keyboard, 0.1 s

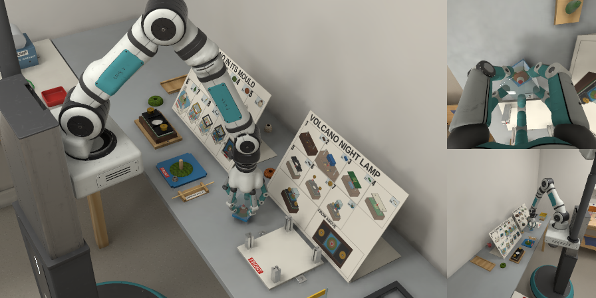R 70 1275 1279, 0 100 0, 86 0 -50, 50, tips 0 -35 146, 31 -10 146, 18 26 146, -18 26 146, -30 -9 146. Base. Camera 2196, 0 64 77, 100 0 0

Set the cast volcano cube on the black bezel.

> a6 r15 w9 q2 x15
